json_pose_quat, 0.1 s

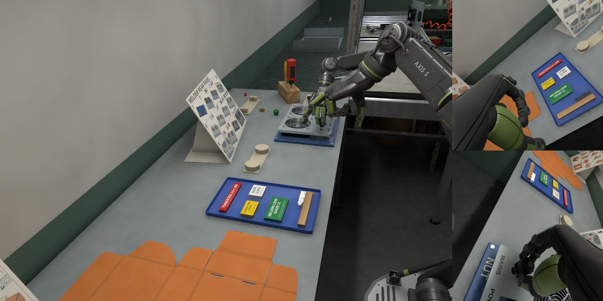R 494 -283 93, 0 0 -100, 18 98 0, 19, tips 15 30 124, 24 63 125, 6 63 125, -10 43 55, -22 42 51. L 403 265 329, -1 -1 -100, -100 1 1, 61, tips 14 -6 125, 19 -31 88, 4 -132 119, -9 -33 68, -19 -34 62. Base. Camera 373 1095 690, 33 -82 -47, -94 -34 -7
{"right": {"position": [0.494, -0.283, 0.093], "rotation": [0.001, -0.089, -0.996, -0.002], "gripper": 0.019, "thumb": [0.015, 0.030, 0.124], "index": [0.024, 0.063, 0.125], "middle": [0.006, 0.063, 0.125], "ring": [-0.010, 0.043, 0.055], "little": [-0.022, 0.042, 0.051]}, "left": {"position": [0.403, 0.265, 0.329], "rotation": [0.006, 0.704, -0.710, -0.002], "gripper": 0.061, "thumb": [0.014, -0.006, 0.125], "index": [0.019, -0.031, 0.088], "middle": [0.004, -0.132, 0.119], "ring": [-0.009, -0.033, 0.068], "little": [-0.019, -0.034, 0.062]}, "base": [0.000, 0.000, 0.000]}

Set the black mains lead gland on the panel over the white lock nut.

{"right": {"position": [0.495, -0.283, 0.090], "rotation": [-0.001, -0.089, -0.996, -0.009], "gripper": 0.004, "thumb": [0.016, 0.050, 0.117], "index": [0.023, 0.054, 0.122], "middle": [0.006, 0.053, 0.120], "ring": [-0.011, 0.044, 0.055], "little": [-0.021, 0.042, 0.051]}, "left": {"position": [0.403, 0.266, 0.329], "thumb": [0.014, -0.005, 0.125], "ring": [-0.010, -0.033, 0.067], "little": [-0.018, -0.034, 0.062]}}
